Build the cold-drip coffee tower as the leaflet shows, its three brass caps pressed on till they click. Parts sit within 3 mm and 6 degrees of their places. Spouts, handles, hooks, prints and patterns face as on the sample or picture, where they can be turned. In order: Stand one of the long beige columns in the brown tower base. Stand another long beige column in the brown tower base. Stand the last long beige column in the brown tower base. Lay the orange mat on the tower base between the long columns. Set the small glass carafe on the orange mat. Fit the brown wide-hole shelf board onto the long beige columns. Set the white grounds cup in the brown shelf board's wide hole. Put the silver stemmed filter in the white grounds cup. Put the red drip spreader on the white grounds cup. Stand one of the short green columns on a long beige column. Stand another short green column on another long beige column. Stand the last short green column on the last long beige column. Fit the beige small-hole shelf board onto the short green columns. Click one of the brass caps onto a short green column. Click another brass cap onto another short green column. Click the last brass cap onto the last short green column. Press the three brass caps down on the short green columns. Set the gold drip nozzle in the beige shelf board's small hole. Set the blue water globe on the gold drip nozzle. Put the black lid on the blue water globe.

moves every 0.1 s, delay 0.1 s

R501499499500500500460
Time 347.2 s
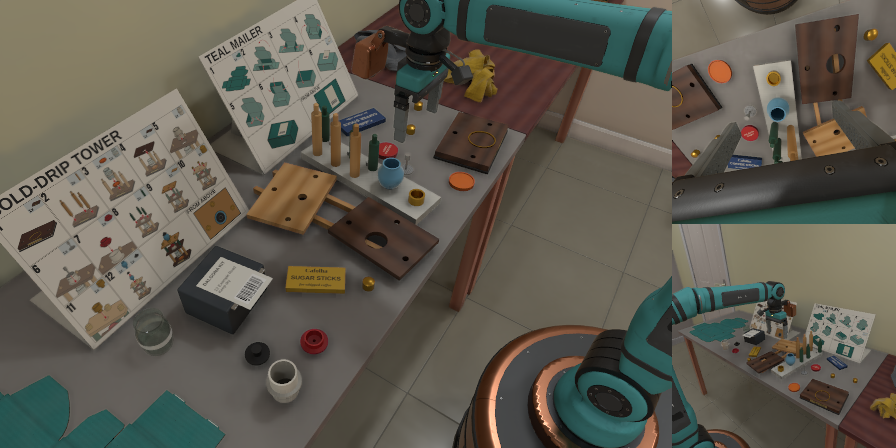C545 R537646461500600500440500420110

R498497501500501500460
R495495505500501500460
R487494511500506500468
R479496519500512500500
R473502524500518500500
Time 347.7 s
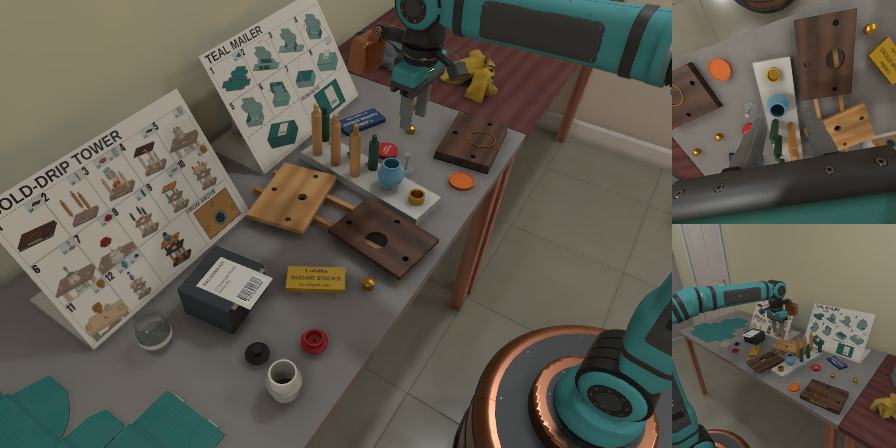C545 R534645464500600500435500424044

R470507527500522500500
R469511528500524500500
R469512528500525500500
R469513528500525500500
R469513527501525500500
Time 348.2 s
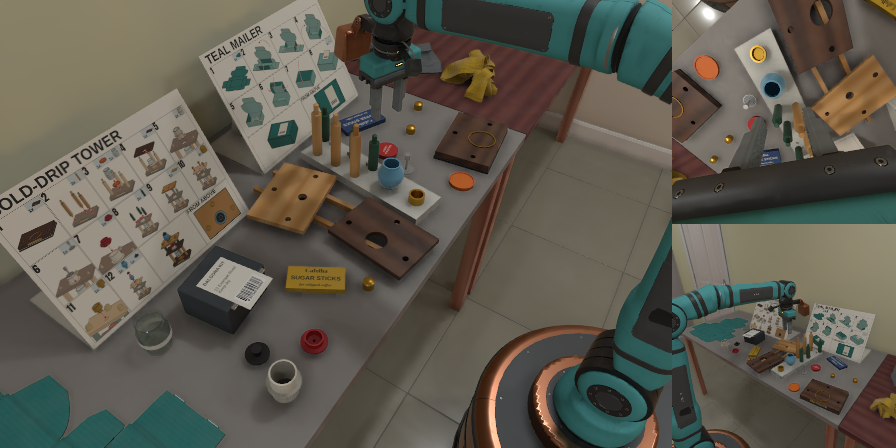C545 R521649476500600499414500449044

R470515527501524501500
R471518526501523501500
R476519521500519501500
R484519514500512500500
R491513507500506500500
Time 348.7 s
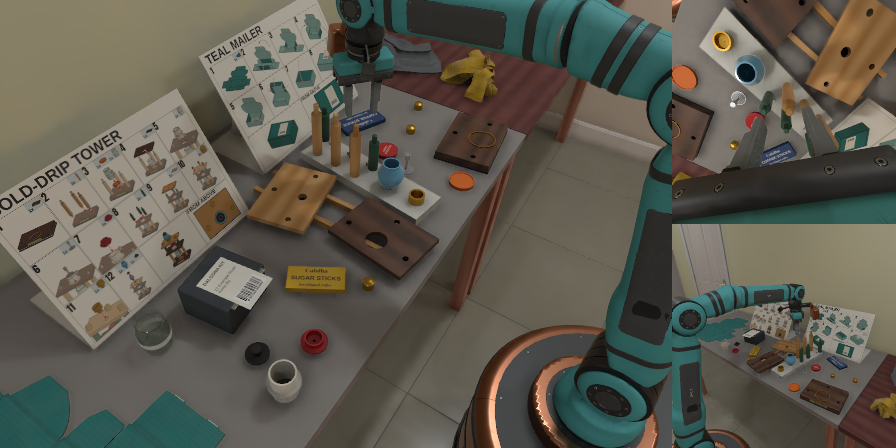C545 R511656485500600500403500474044

R497507503
hold
hold
hold
hold
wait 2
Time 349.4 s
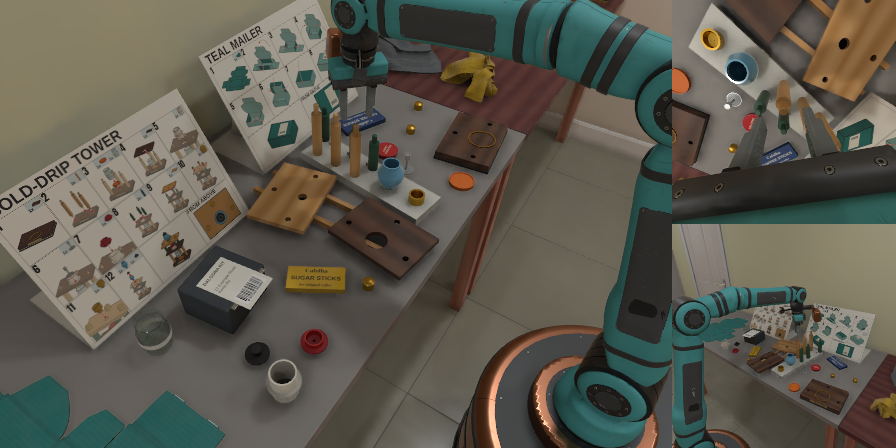C545 R509659486500600500403500478044

R501497499
hold
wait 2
R501500499
R501503499
R501508499
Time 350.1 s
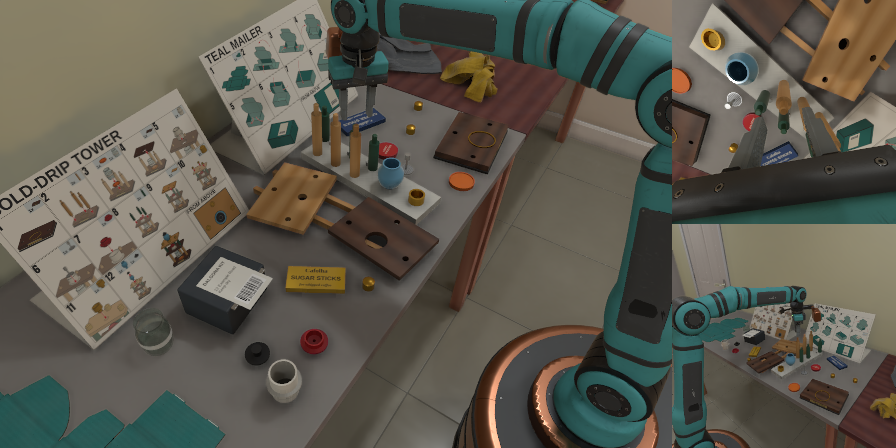C545 R509658486500600500403500478044

R501514499
R501521499
R501526500
R501528500
R501527500
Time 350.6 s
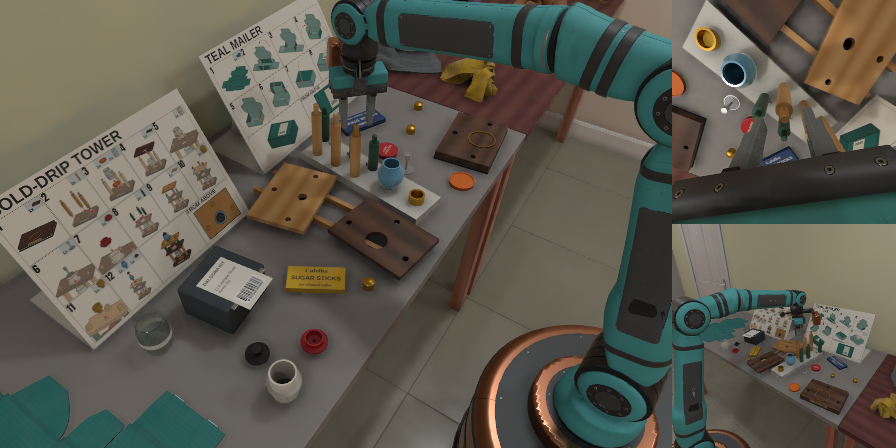C545 R510666486500600500403500478044

R501526499
R500522499
R501518499
R500512499
R501507499
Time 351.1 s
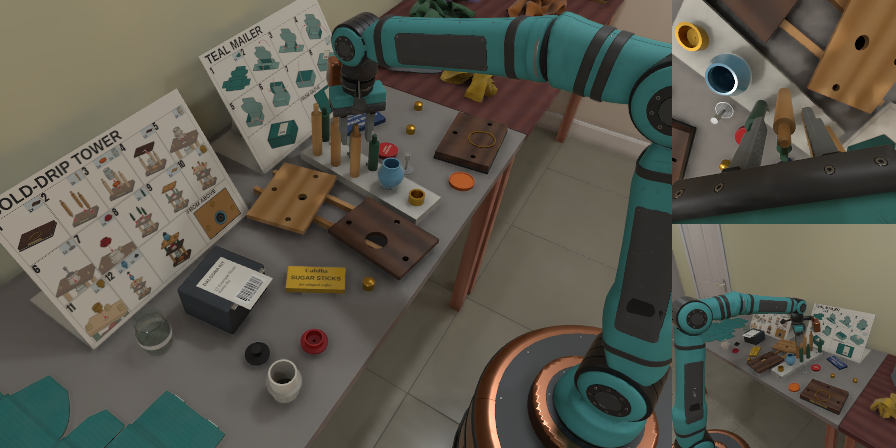C545 R510676486500600500403500477044

hold
R501501499
hold
R500499500500501500460
R500499500500501500460
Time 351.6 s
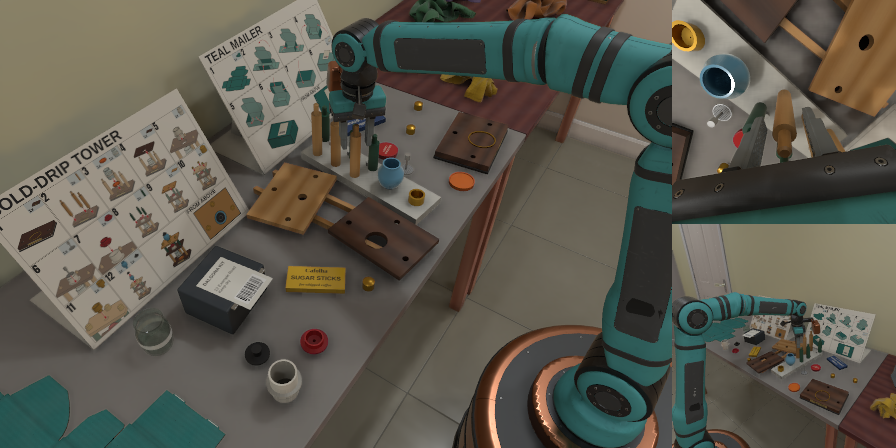C545 R510677486500600500403500478043

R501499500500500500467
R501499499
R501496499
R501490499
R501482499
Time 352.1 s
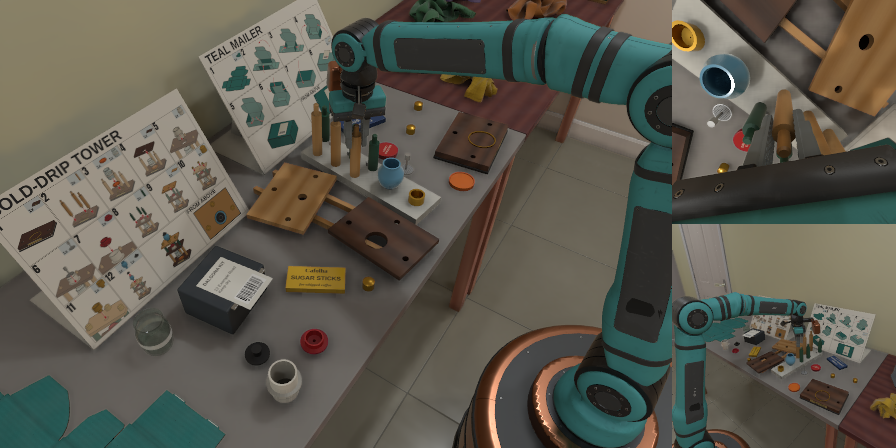C545 R510677486500600500403500478023

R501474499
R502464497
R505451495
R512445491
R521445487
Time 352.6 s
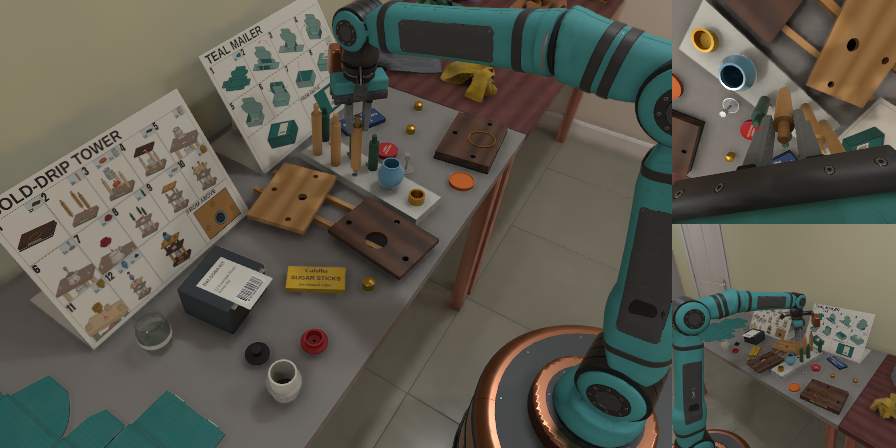C545 R510664485500600500403500478024

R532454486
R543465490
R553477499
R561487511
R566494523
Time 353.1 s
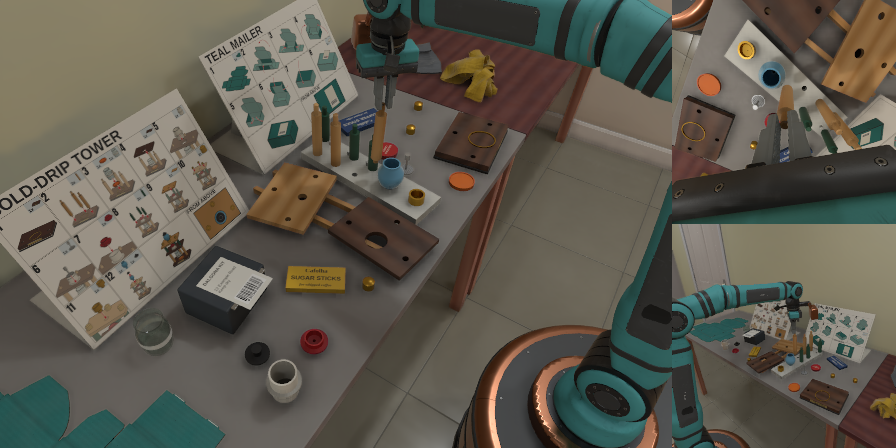C545 R528649483500600500403500478011

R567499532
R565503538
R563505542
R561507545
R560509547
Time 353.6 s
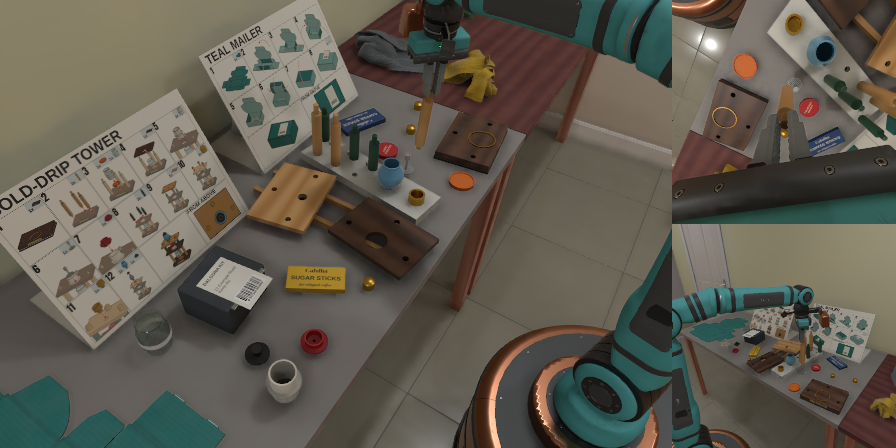C545 R553650497499600499403499478011

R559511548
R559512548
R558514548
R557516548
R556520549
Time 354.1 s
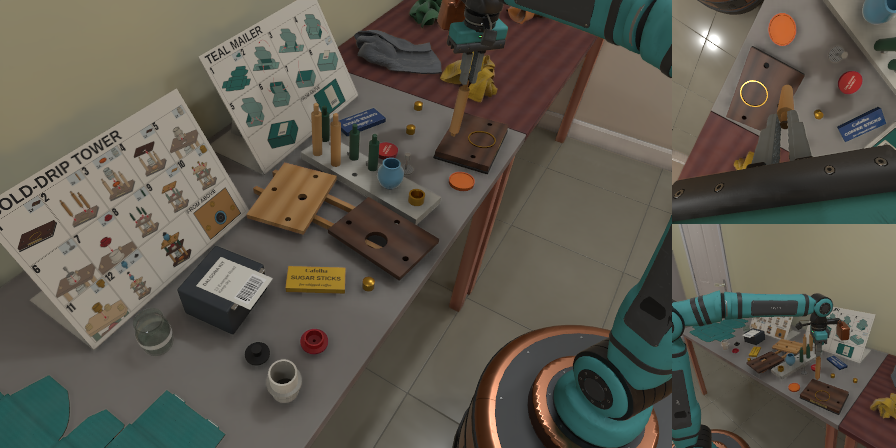C545 R577655516499600499402499478011

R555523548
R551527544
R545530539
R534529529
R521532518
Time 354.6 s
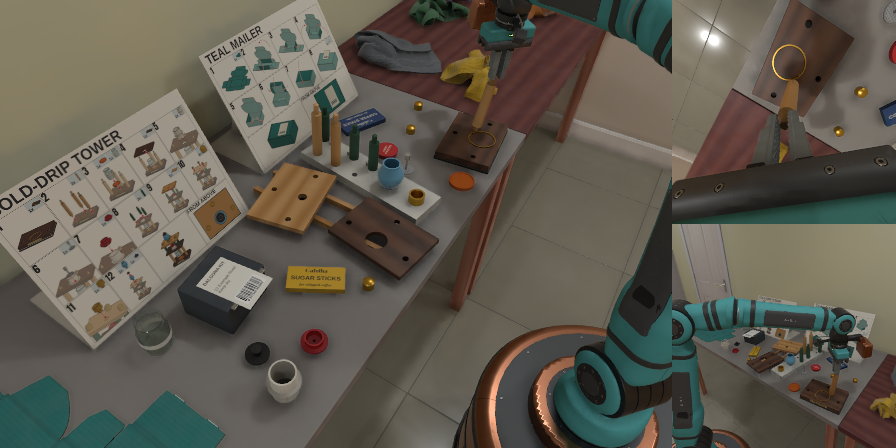C545 R597663533499600500402499478012

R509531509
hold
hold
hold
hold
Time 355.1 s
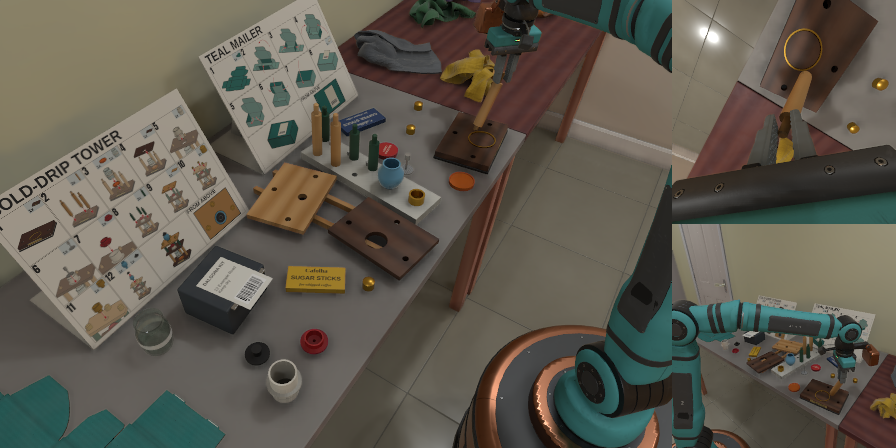C545 R600667536498600501402499478017

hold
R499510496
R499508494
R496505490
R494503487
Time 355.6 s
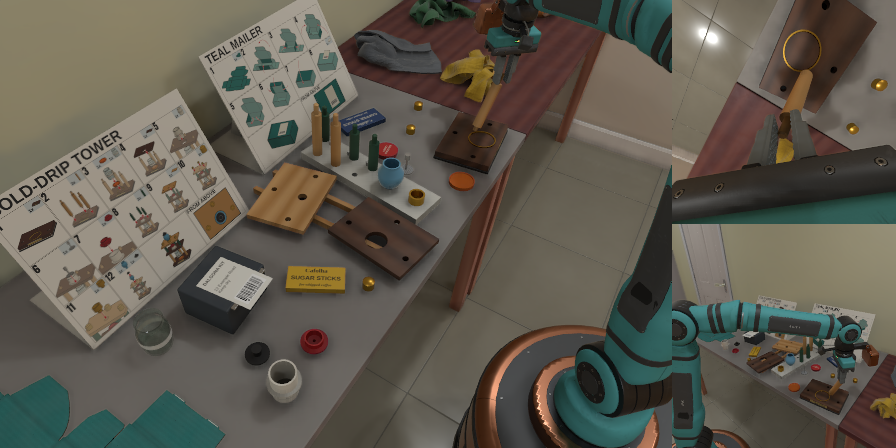C545 R599667535498600501402498478017

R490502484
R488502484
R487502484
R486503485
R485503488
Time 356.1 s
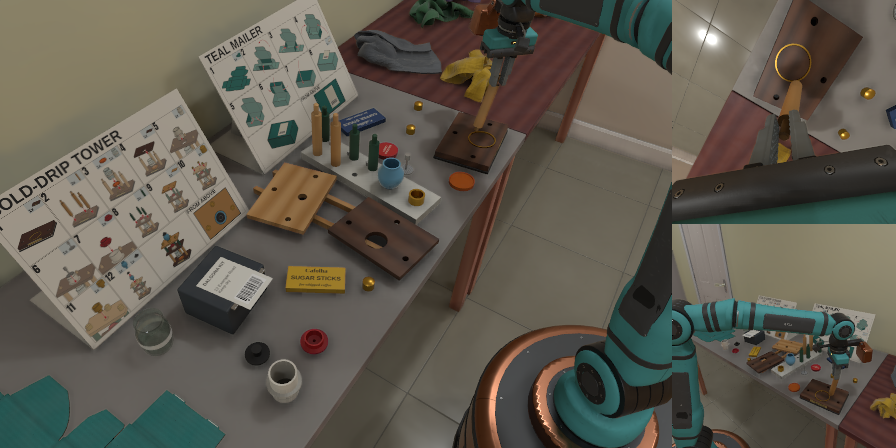C545 R594666530498600500402498478013

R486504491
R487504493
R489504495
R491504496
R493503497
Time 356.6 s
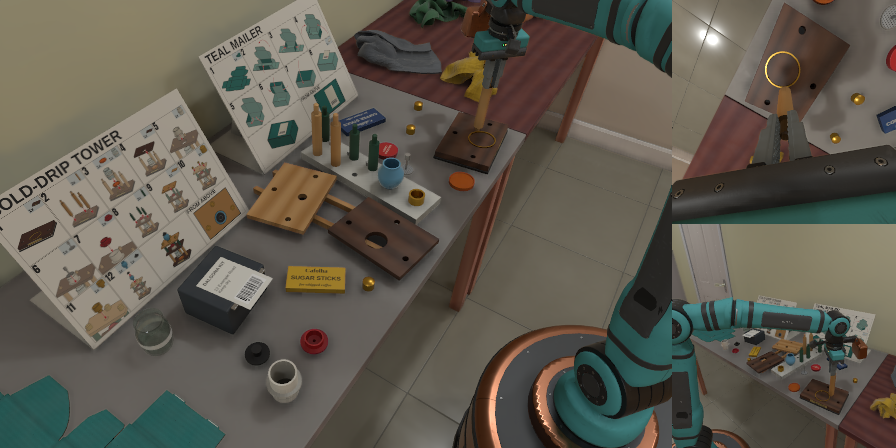C545 R590666528499600501403500478011

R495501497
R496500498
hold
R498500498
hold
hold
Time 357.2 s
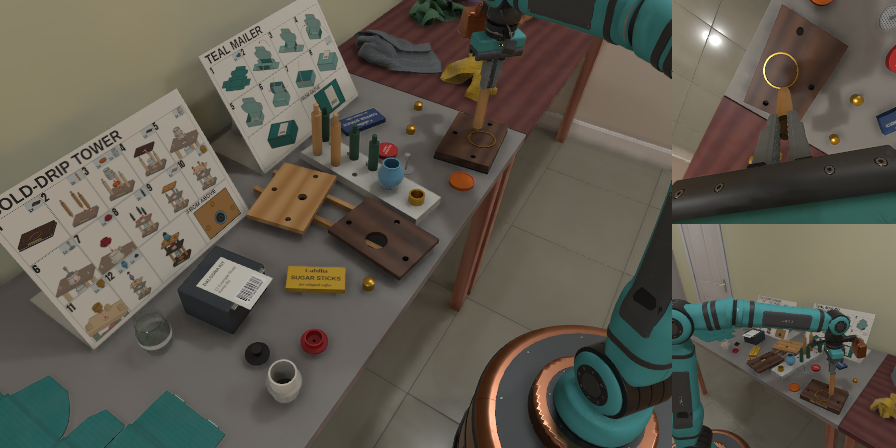C545 R589666527501600500402501478010

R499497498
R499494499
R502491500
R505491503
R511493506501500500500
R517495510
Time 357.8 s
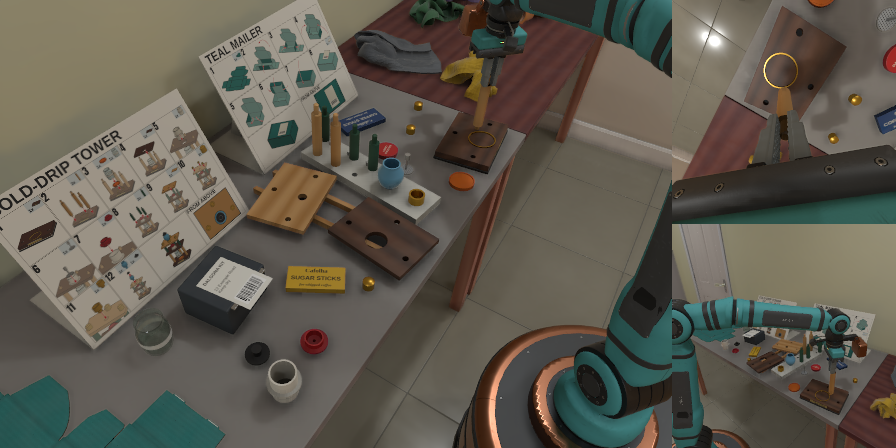C545 R589664528500600500403500478010

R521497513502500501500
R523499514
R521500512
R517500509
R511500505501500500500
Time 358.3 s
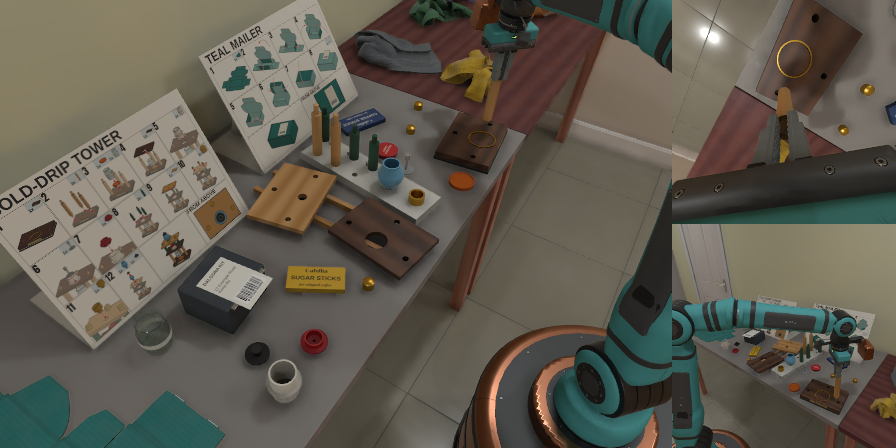C545 R598663533499600501403499478010

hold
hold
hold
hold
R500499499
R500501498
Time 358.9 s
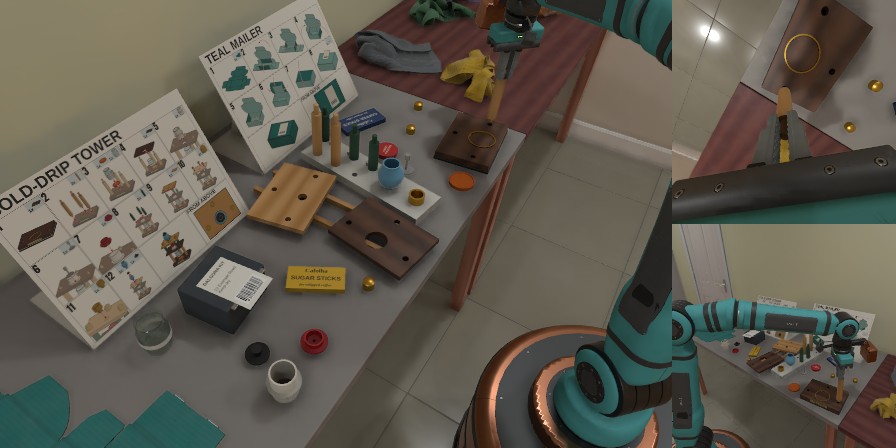C545 R600664534499600502403499478010

R500504498
R500505498
R500505498
R500505499
R500505499
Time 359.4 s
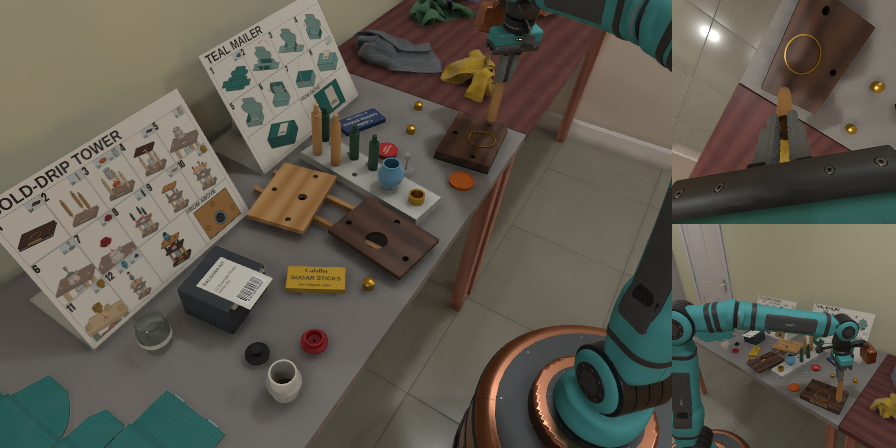C545 R600666534499600502403499478010

R500505499
R500506499
R500507499
R500508499
R500508499
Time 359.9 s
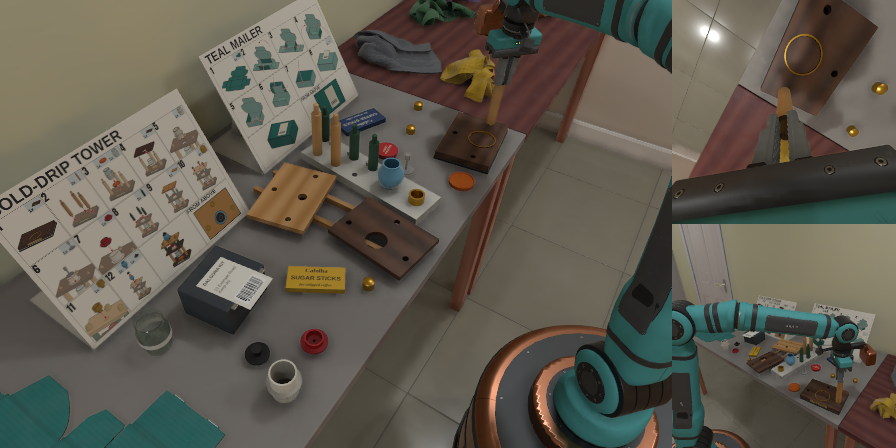C545 R600668534499600502403499478010

R500509499
R500509499
R500509499
hold
hold
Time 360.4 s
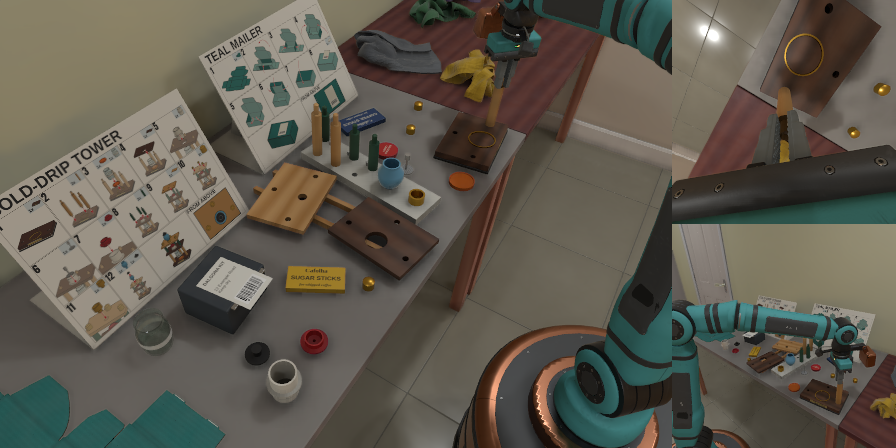C545 R600669534499600502403500478010

hold
R501502499
R501497499
R501496499
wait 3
R500496499500500500530
